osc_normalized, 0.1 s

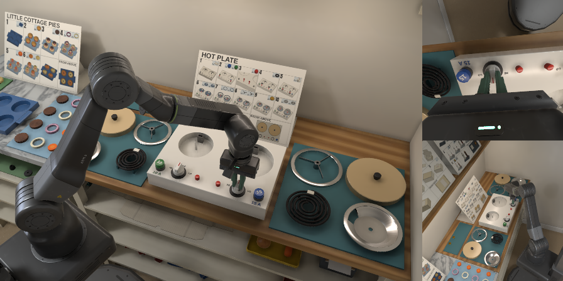R 511 -354 109, 0 0 -100, -29 96 0, 12. Base. Camera -101 -733 1019, 55 44 -71, 62 -79 -1

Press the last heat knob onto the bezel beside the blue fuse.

[-0.003, 0.005, -0.011, 0.000, 0.000, 0.000, 1.00, 0.000, 0.000, 0.000]
